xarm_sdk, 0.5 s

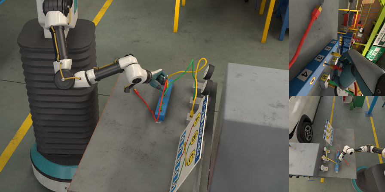R 544 -317 80, 81 -11 -58, 9 99 -6, 3, tips 19 34 106, 18 59 108, 6 45 63, -10 43 56, -22 42 51. Base. Camera 412 -1885 1214, 1 80 -60, 100 1 3
arm.set_servo_cartesian([544.1, -316.6, 80.2, -173.8, 54.1, -180.0])
arm.set_gripper_position(27)
arm.move_thumb(18.6, 34.0, 105.5)
arm.move_index(18.5, 59.0, 107.6)
arm.move_middle(6.2, 45.1, 62.6)
arm.move_ring(-9.8, 42.8, 56.1)
arm.move_little(-21.7, 41.5, 50.8)
base.move(0.0, 0.0, 0.0)

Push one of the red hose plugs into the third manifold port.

arm.set_servo_cartesian([541.2, -316.8, 66.1, -176.9, 49.8, -182.5])
arm.set_gripper_position(0)
arm.move_thumb(18.1, 40.1, 101.9)
arm.move_index(19.6, 51.0, 103.5)
arm.move_middle(6.3, 44.3, 63.2)
arm.move_ring(-9.9, 43.0, 56.0)
arm.move_little(-21.0, 40.7, 51.4)
base.move(0.1, 0.0, 0.0)
